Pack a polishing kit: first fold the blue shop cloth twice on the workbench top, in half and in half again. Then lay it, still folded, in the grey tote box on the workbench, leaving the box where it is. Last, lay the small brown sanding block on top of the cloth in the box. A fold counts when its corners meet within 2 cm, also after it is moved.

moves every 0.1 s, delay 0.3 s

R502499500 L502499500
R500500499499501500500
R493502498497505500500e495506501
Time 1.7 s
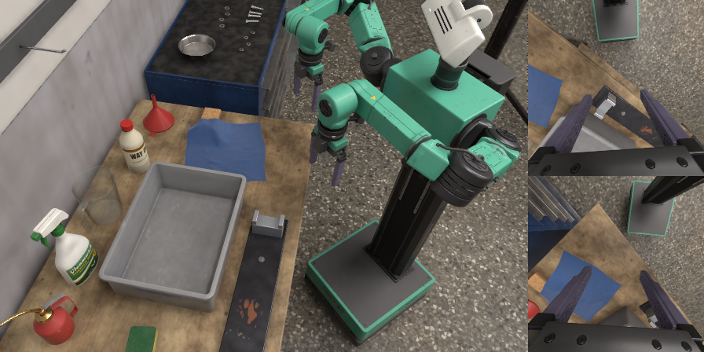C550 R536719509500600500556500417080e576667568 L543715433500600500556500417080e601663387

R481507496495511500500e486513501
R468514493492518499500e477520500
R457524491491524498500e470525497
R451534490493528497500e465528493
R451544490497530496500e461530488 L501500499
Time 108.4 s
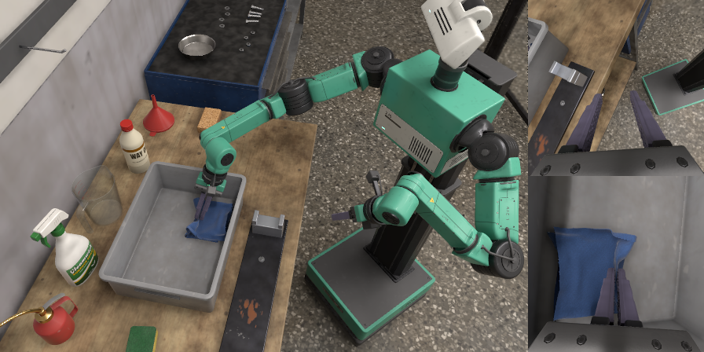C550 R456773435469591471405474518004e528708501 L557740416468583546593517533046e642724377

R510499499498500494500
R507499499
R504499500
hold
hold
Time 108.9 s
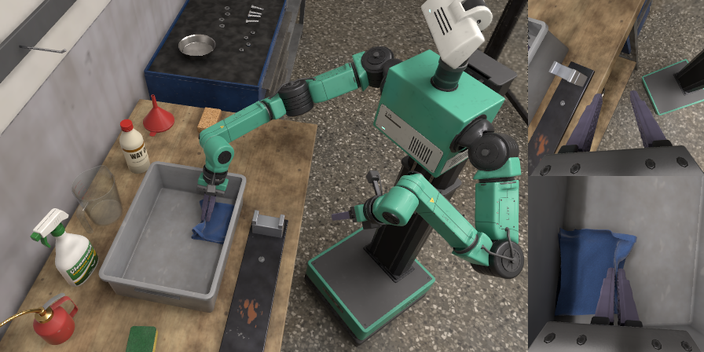C550 R461773434479592468403485519004e528708499 L557740416468583546593518533046e642724377

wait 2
R498493502501500502500
R493486503502500505500
R489484504502500508500
R487486504502500509500
R486493504503500510500
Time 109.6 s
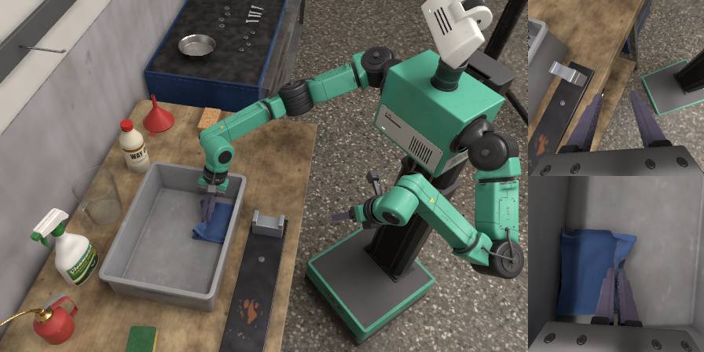C550 R461772434479592468403484518004e528708500 L557740416468583546593517533046e642724377

R484501504503500511500
R484505504503500511500
R485506504503501511512
R485503504503501511500
R485499504502500510523
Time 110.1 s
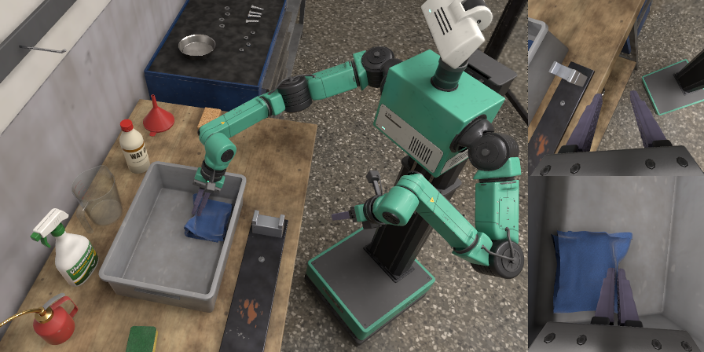C550 R453768435463589473407467517004e527706501 L557740416468583546593518533046e642724377

R486497504502500509500
R486497504502500509510
R487497503501500509500
R489497503501500509500
R491497503501500507500
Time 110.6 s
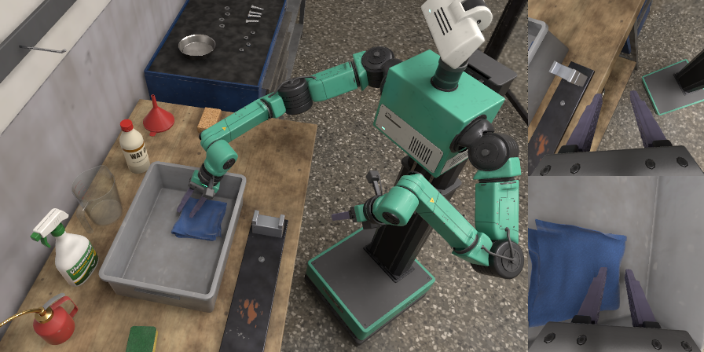C550 R444769437448582477415450516030e528707500 L557740416468583546593518533046e642724377

R494495503501500504500
R498487500
R501479498500500499500
R503476498499500498500
R503477498499500498500
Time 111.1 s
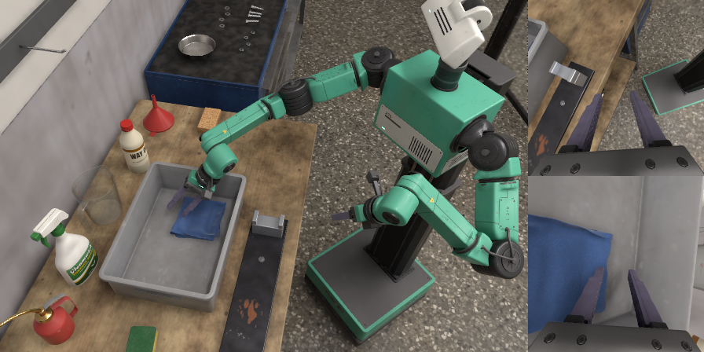C550 R438768438437575479422439515040e528706499 L557740416468583546593517533046e642724377

R503486499
R502494500
hold
hold
R510506499499500495485
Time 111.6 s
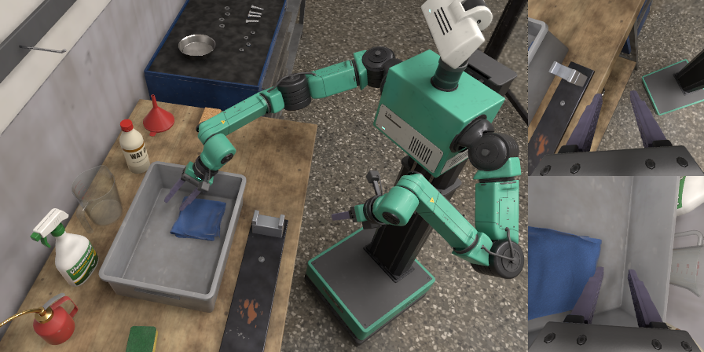C550 R438758437439576478421441515040e527703500 L557740416468583546593518533046e642724377

R519513497497499490467
R525519495496499487500
R526521495496499486495
R522519496496499488500
R516516497497500491500
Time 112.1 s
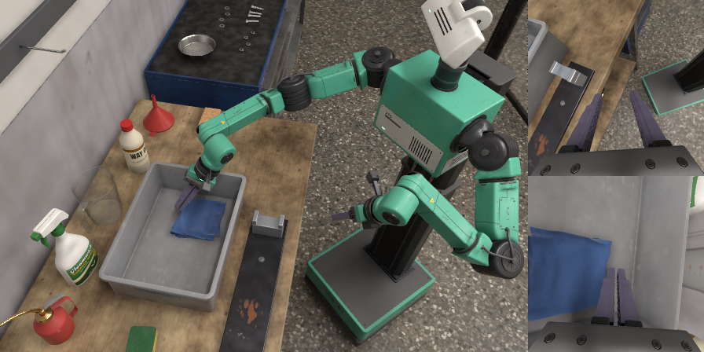C550 R443762436447581476415449516004e527704500 L557740416468583546593517533046e642724377

R512513498498500492500
R510511499498500494500
R507507500499500497500
R503502502500500499500
hold
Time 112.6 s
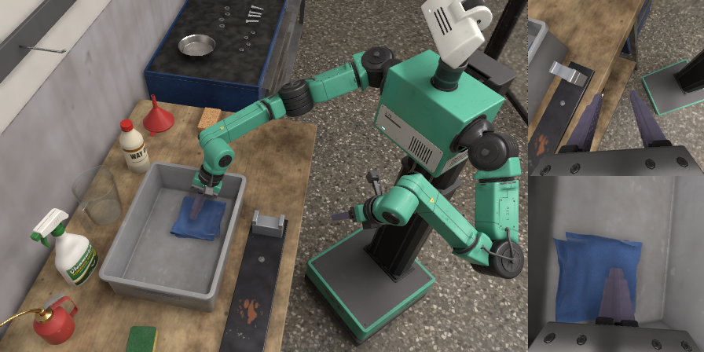C550 R451772434463588471407467518000e528707498 L557740416468583546593517533046e642724377

hold
hold
R501500500
R501501500
R501501500
R501501500
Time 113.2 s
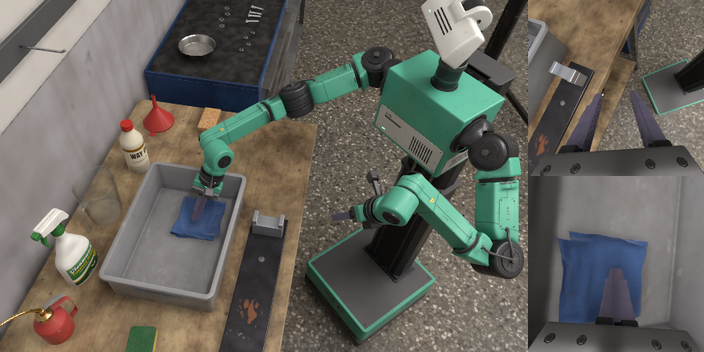C550 R452773434465589470407469518000e529707497 L557740416468583546593517533046e642724377

R501501500
R501501500
R501501500
R501501500
R503502500500500499500
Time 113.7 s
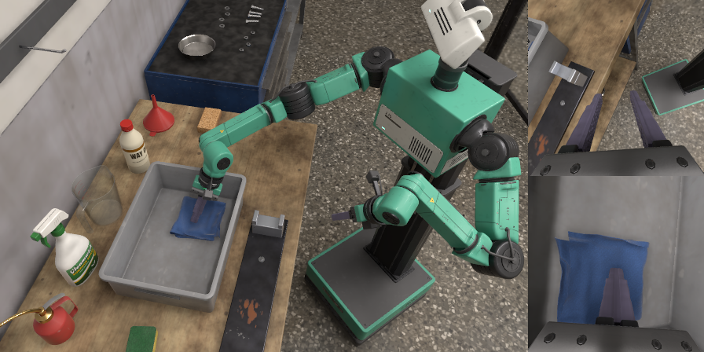C550 R452774433465589470407469518000e529707495 L557740416468583546593518533046e642724377

R505502500499500497500
R509502499499500496500
R511503499499500495500
R513503499499500495500
R514503499499500494500
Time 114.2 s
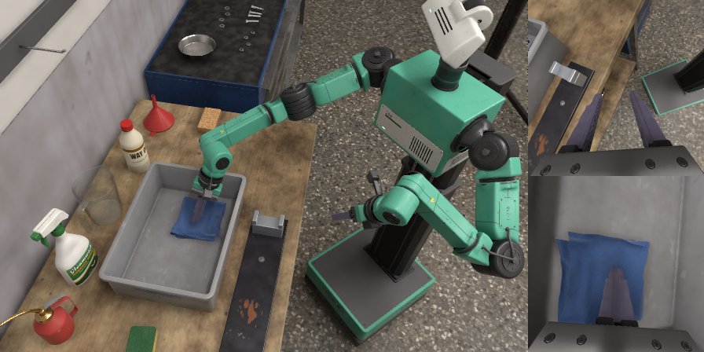C550 R452775433467589469406471518000e529706493 L558740416468583546593518533046e642724377

R514504499500500493500
R513504499500500494500
R511504499500500495500
R509504500499500496500
R508504501500500497500
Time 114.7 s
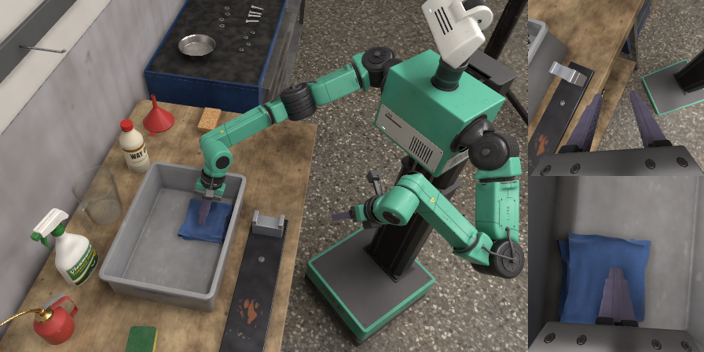C550 R458775431476592468404481519000e529707493 L558740416468583546593518533046e642724377

hold
hold
R503504502500500499500
hold
hold
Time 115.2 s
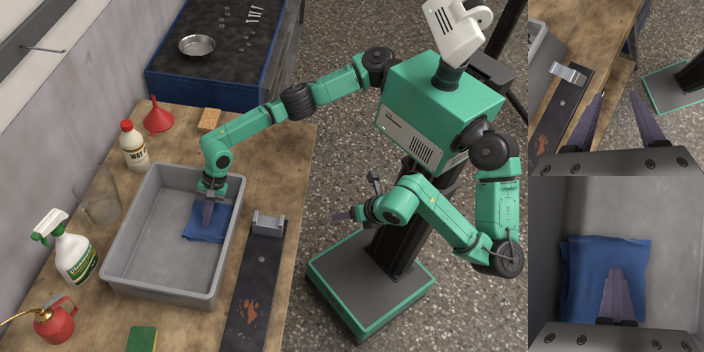C550 R460775431479592467403485519000e529707494 L558740416468583546593518533046e642724377

R504504502
R506504502501500499500
R506504501
R506503501501500498500
hold
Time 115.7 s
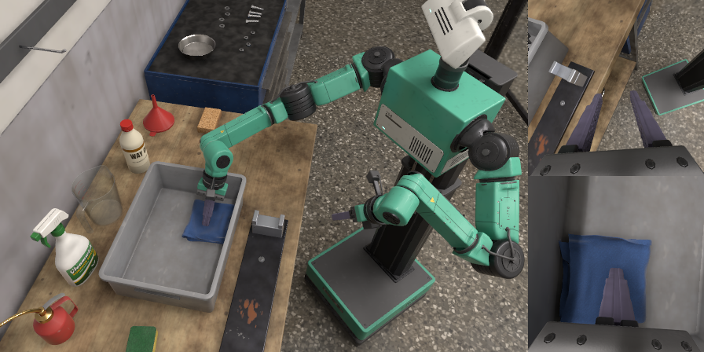C550 R461775431480592467403486519000e529707494 L558740416468583546593518533046e642724377

R503501501
R503495502
R502489503
R502482504
R502478505
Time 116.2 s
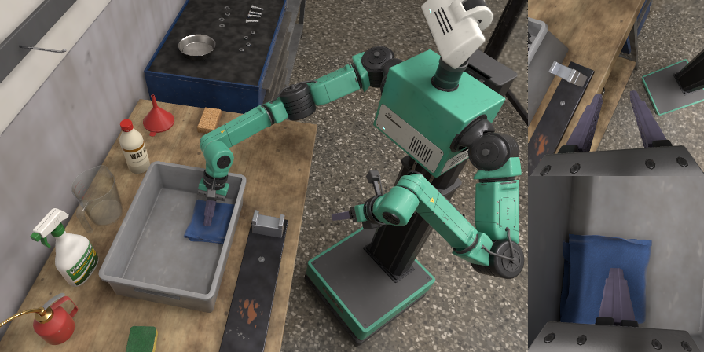C550 R462775431482593467403487519000e529707494 L557740416468583546593518533046e642724377

R502480504
R501485503
R501491502
hold
hold
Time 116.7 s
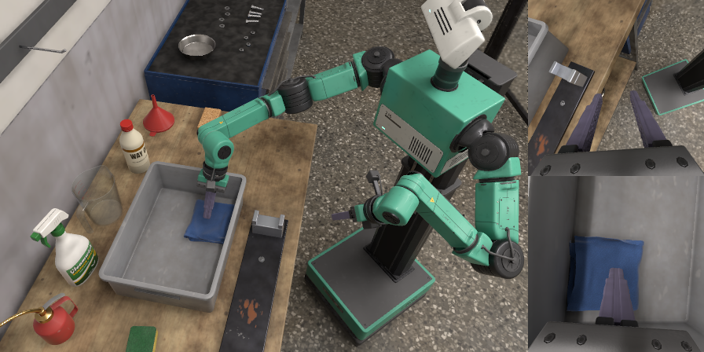C550 R462766432482593467403487519000e528706499 L557740416468583546593518533046e642724377

hold
R502488502
R501476505500500500531
R500464514501500501500
R500457524502500501540
R501453532503500501540
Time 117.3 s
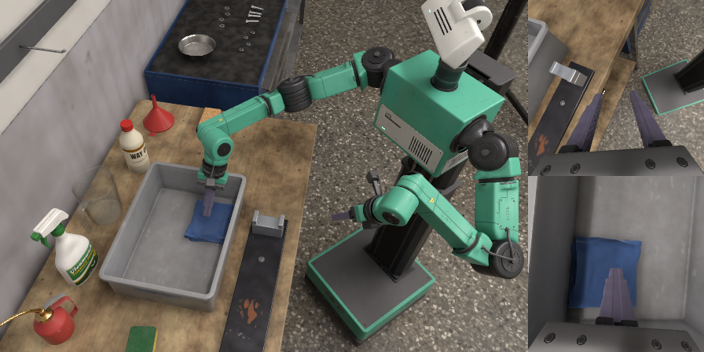C550 R462763433482593468403487519000e527705501 L557740416468583546593517533046e642724377

R500453537503500501540
R500463545503500501539
R499476552
R499489558502500500500
R499496561
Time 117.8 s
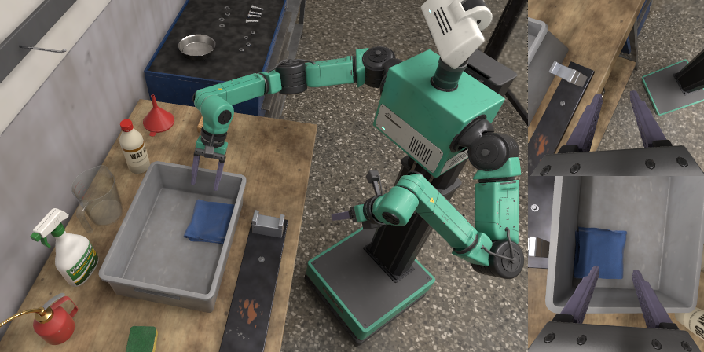C550 R461742445479593471403484518069e525698513 L557740416468583547593517533046e642724377

R499499561502500500500
R499500560
R499500560502500500500
R499501560
R499509558502501501500
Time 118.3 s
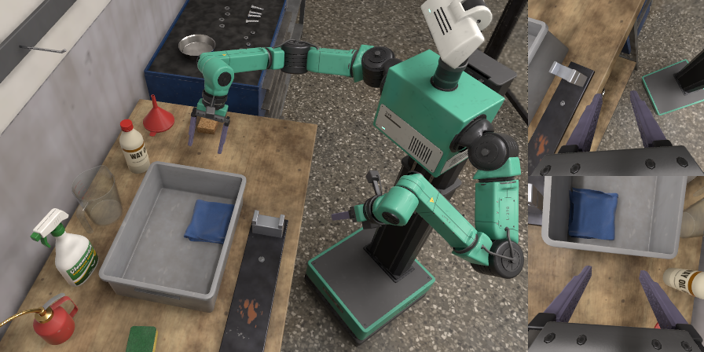C550 R460735475478594474403483518079e529695534 L557740416468583547593517533046e642724377

R499518556502501501500
R499524554503501501500
R499527553503500501500
R499528552503500501500
R499527551503500501500
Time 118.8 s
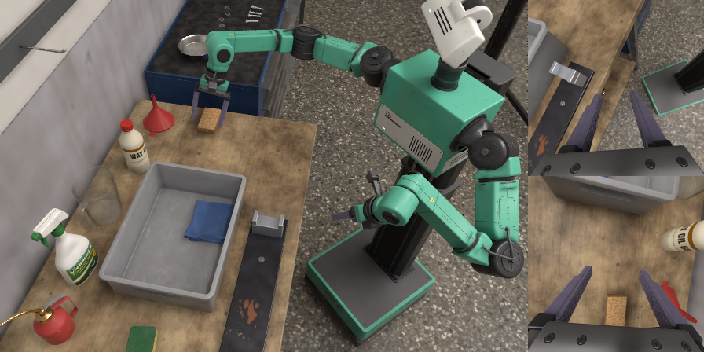C550 R459740507477594477404481518079e538693549 L557740416468583546593517533046e642724377

R500526548503501501500
R500523544503501501500
R500518534
R500512522501500501500
R501505510
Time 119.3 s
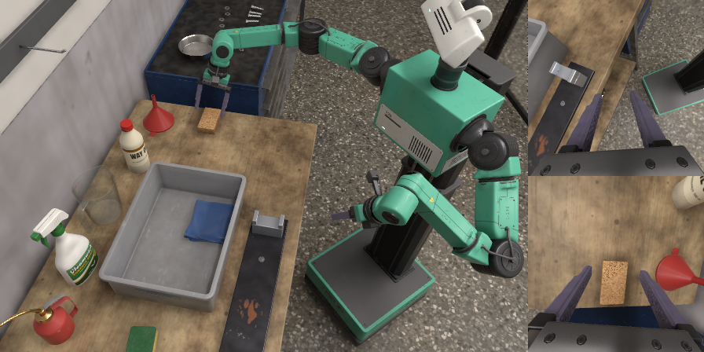C550 R457754534476595481404479518079e543692555 L557740416468583546593518533046e642724377

R502500503
hold
hold
hold
hold
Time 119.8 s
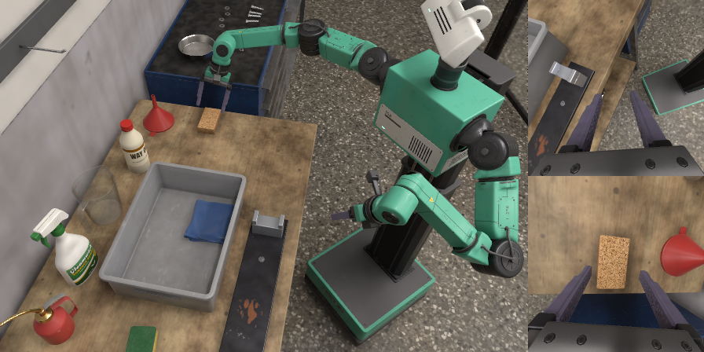C550 R456760545475595483404478518079e544693555 L557740416468583546593517533046e642724377

R501499498
hold
hold
hold
R502508498500501500500
R502518496500502500500
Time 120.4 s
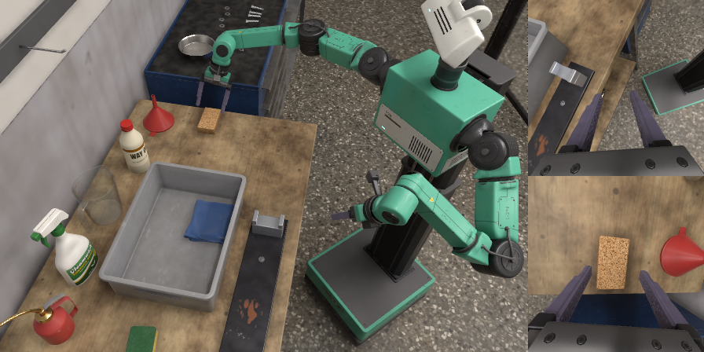C550 R456760545475595483404477518079e543693555 L557740416468583546593517533046e642724377

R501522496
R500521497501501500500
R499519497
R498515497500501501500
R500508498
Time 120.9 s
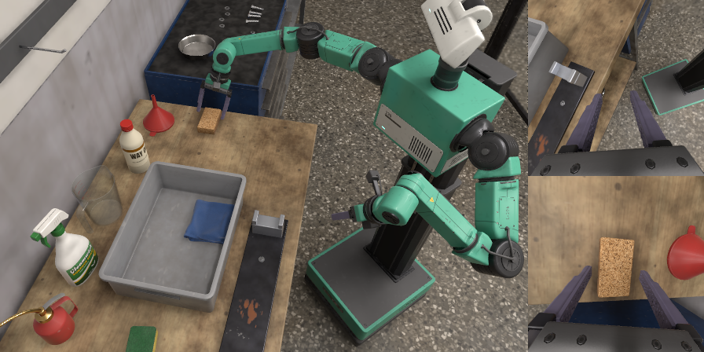C550 R456768543475595484404478519079e543696554 L557740416468583546593517533046e642724377

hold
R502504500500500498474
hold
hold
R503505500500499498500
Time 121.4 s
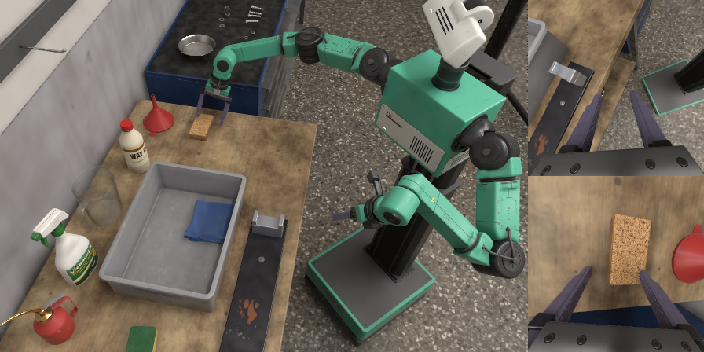C550 R455772543472595484405476521080e542699552 L558740416468583546593518533046e642724377

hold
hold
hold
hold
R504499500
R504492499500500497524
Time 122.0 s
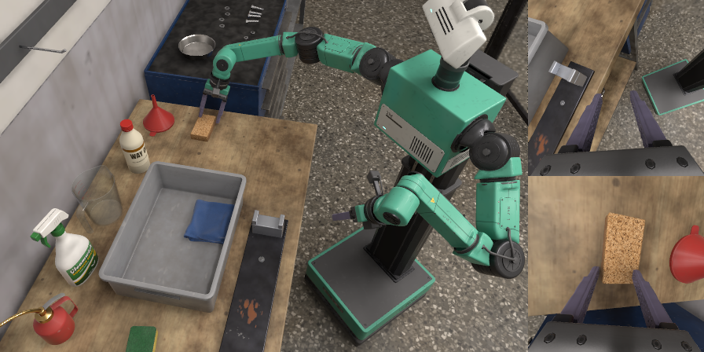C550 R455772543472595484405475520055e541699552 L558740416468583547593518533046e642724377

R501486495499500498500
R498483489498500499500
R495488484497500498500
R493497480497500498500
R493507484
R495514491499500499500
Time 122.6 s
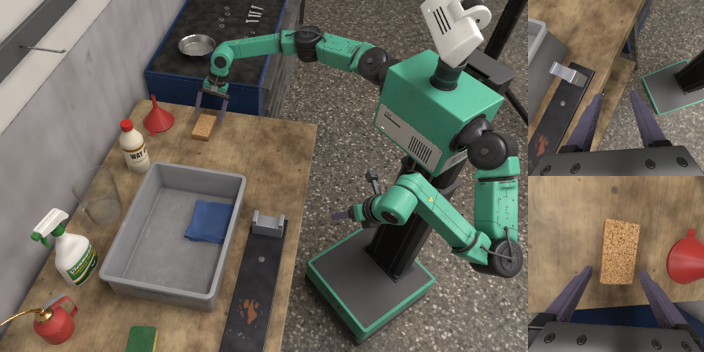C550 R454768541474595483405478520079e541697552 L557740416468583546593517533046e642724377

R497515496
R498513497
R500507499
hold
hold
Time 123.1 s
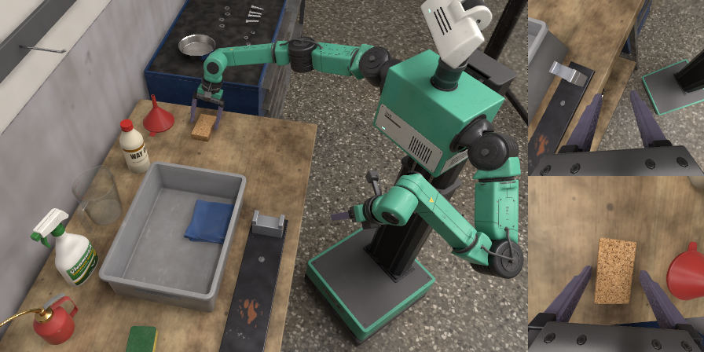C550 R451772534477595480404482521079e536702543 L557740416468583546593517533046e642724377

R502499500500500501475
hold
hold
hold
hold
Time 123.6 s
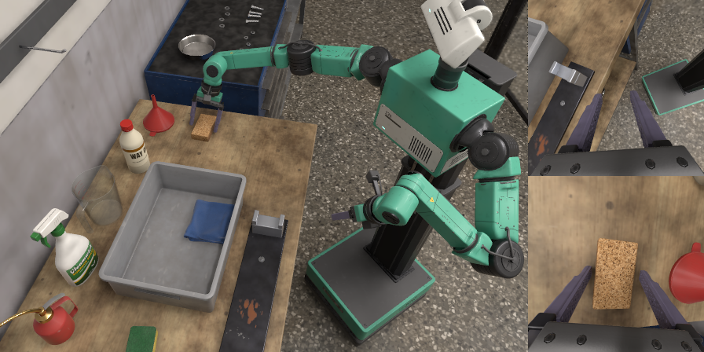C550 R450774534477595480404481521079e535703542 L557740416468583546593517533046e642724377

hold
hold
hold
hold
hold
